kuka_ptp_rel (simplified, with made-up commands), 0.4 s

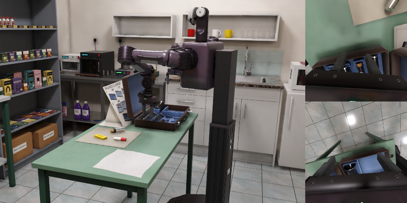R joints 132 72 -139 98 -80 10 22, 439 -442 212, 0 0 -100, -100 0 0, 110. L joints 97 37 -118 124 -67 -9 77, 343 128 104, 0 -1 -100, 99 -13 0, 49. Torso joints 799. Base. Camera -649 1787 650, 49 -84 -23, -86 -50 2

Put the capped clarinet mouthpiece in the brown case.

R: PTP_REL {A1 -0.06, A2 -0.02, A3 -0.04, A4 -0.06, A5 0.08, A6 0.01, A7 -0.04}
L: PTP_REL {A1 3.49, A2 10.70, A3 -3.80, A4 -8.39, A5 1.56, A6 4.79, A7 -31.24}
